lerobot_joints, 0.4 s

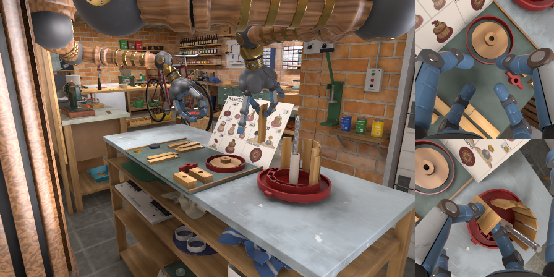R joints 45 87 -92 125 -118 79 -9, 662 -93 265, 43 12 -90, 5 -99 -11, 8, tips 0 -14 178, 119 0 176, 0 14 178, -127 0 173. L joints 74 84 -100 124 -92 51 -44, 608 222 215, 26 -51 -82, -9 -86 51, 53, tips 0 37 178, 37 0 178, 0 -36 178, -36 0 178. Torso joints 470. Base. Camera -117 -721 439, 61 74 -27, 77 -64 -2
{"right_j1.pos": 44.9, "right_j2.pos": 87.2, "right_j3.pos": -92.2, "right_j4.pos": 125.0, "right_j5.pos": -117.8, "right_j6.pos": 78.9, "right_j7.pos": -9.0, "right_grip.pos": 4, "right_thumb_x.pos": 0.0, "right_thumb_y.pos": -14.0, "right_thumb_z.pos": 178.2, "right_index_x.pos": 118.8, "right_index_y.pos": -0.1, "right_index_z.pos": 176.2, "right_middle_x.pos": 0.0, "right_middle_y.pos": 13.9, "right_middle_z.pos": 177.7, "right_ring_x.pos": -126.7, "right_ring_y.pos": 0.0, "right_ring_z.pos": 172.6, "left_j1.pos": 74.3, "left_j2.pos": 83.7, "left_j3.pos": -100.1, "left_j4.pos": 124.0, "left_j5.pos": -91.8, "left_j6.pos": 51.3, "left_j7.pos": -43.8, "left_grip.pos": 27, "left_thumb_x.pos": 0.0, "left_thumb_y.pos": 36.6, "left_thumb_z.pos": 177.9, "left_index_x.pos": 36.8, "left_index_y.pos": 0.1, "left_index_z.pos": 177.7, "left_middle_x.pos": 0.1, "left_middle_y.pos": -36.1, "left_middle_z.pos": 177.8, "left_ring_x.pos": -36.0, "left_ring_y.pos": 0.4, "left_ring_z.pos": 177.9, "t1.pos": 470.1, "forward.pos": 0.0, "left.pos": 0.0, "turn_left.pos": 0.0}

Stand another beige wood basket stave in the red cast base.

{"right_j1.pos": 45.2, "right_j2.pos": 84.6, "right_j3.pos": -101.6, "right_j4.pos": 124.4, "right_j5.pos": -130.4, "right_j6.pos": 81.1, "right_j7.pos": -2.8, "right_grip.pos": 0, "right_thumb_x.pos": 0.0, "right_thumb_y.pos": -2.3, "right_thumb_z.pos": 171.7, "right_index_x.pos": 119.2, "right_index_y.pos": -0.1, "right_index_z.pos": 176.0, "right_middle_x.pos": 0.0, "right_middle_y.pos": -3.2, "right_middle_z.pos": 167.5, "right_ring_x.pos": -129.8, "right_ring_y.pos": 0.0, "right_ring_z.pos": 170.6, "left_j1.pos": 68.8, "left_j2.pos": 89.4, "left_j3.pos": -104.7, "left_j4.pos": 112.4, "left_j5.pos": -90.6, "left_j6.pos": 61.1, "left_j7.pos": -31.8, "left_grip.pos": 28, "left_thumb_x.pos": 0.0, "left_thumb_y.pos": 37.8, "left_thumb_z.pos": 179.1, "left_index_x.pos": 38.0, "left_index_y.pos": 0.1, "left_index_z.pos": 178.8, "left_middle_x.pos": 0.0, "left_middle_y.pos": -37.3, "left_middle_z.pos": 178.8, "left_ring_x.pos": -37.6, "left_ring_y.pos": 0.4, "left_ring_z.pos": 179.1, "t1.pos": 470.9, "forward.pos": 0.1, "left.pos": 0.1, "turn_left.pos": 0.0}
